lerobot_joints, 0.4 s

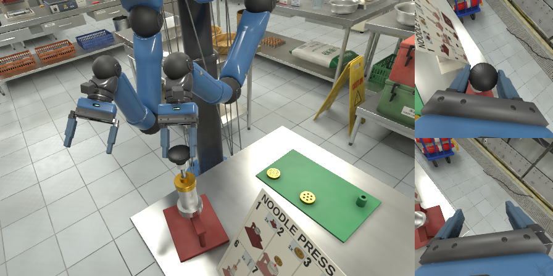R joints 30 18 143 0 -109 153, 479 -447 338, 68 -40 -61, -21 -91 35, 94. L joints -47 44 91 -20 -94 -160, 587 -222 331, 67 -23 -70, -32 -95 0, 58. Torso joints 655. Base. Camera 1092 -248 780, -76 15 -63, 27 96 -9
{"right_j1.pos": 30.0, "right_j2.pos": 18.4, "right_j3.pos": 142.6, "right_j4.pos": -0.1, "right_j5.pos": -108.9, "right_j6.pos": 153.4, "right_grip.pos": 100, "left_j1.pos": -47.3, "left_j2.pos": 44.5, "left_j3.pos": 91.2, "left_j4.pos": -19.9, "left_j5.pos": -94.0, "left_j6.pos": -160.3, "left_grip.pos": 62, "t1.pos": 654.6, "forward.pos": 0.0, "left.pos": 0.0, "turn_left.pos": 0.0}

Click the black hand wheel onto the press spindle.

{"right_j1.pos": 29.9, "right_j2.pos": 18.7, "right_j3.pos": 141.9, "right_j4.pos": -0.2, "right_j5.pos": -108.8, "right_j6.pos": 153.4, "right_grip.pos": 100, "left_j1.pos": -47.0, "left_j2.pos": 43.4, "left_j3.pos": 89.4, "left_j4.pos": -19.5, "left_j5.pos": -92.4, "left_j6.pos": -159.8, "left_grip.pos": 53, "t1.pos": 653.2, "forward.pos": 0.0, "left.pos": 0.2, "turn_left.pos": 0.0}
